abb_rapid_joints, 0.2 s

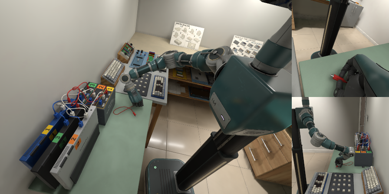R joints 35 58 -61 74 100 -92 -110, 346 -341 9, -25 -12 -96, -52 85 3, 0, tips 18 34 106, 19 55 108, 7 44 69, -10 40 61, -21 40 55. Torso joints 793. Base. Camera 440 328 716, -14 -72 -68, -99 4 16
MoveAbsJ [34.8,58.1,-60.9,73.9,100.5,-91.8,-109.9], vmax, fine, tool0;
g_MoveTo 0.1;
Set_thumb [18.0,34.4,105.8];
Set_index [18.6,55.2,107.6];
Set_middle [6.8,43.9,69.1];
Set_ring [-9.9,40.4,61.3];
Set_little [-20.6,39.6,54.9];
Set_torso [792.5];
Set_base [0.0,0.0,0.0];

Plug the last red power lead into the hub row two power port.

MoveAbsJ [35.8,59.9,-59.9,77.1,101.5,-93.6,-107.6], vmax, fine, tool0;
g_MoveTo 0.0;
Set_thumb [18.5,40.9,103.3];
Set_index [20.1,47.7,104.5];
Set_middle [6.8,43.9,66.2];
Set_ring [-10.0,40.4,59.7];
Set_little [-20.4,39.6,53.8];
